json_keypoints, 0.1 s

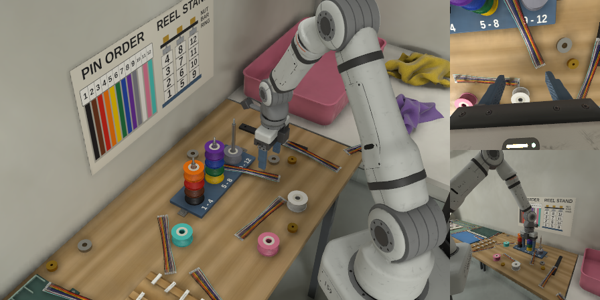R 105 -489 892, 0 0 -100, -81 -59 0, 70. Base. Camera 627 495 1896, -27 -70 -66, -93 36 1
{"arm": {"points": [104.6, -488.9, 1011.5, 141.4, -462.5, 891.6, 68.6, -515.6, 891.4]}, "base": [0.0, 0.0, 0.000]}

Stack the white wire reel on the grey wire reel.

{"arm": {"points": [81.8, -440.2, 995.3, 118.5, -413.2, 875.5, 45.7, -466.3, 875.2]}}
